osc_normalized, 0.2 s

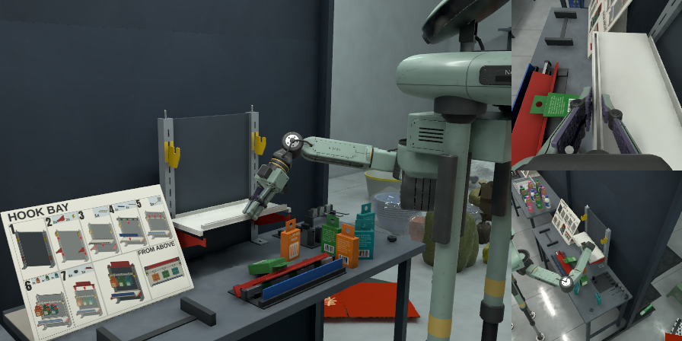R 742 67 164, 4 68 -74, 100 -2 4, 16. Base. Camera -328 1067 575, 71 -68 -19, -69 -72 0

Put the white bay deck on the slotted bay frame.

[0.010, -0.014, -0.047, 0.021, -0.004, -0.007, 1.00, 0.000, 0.000, 0.000]
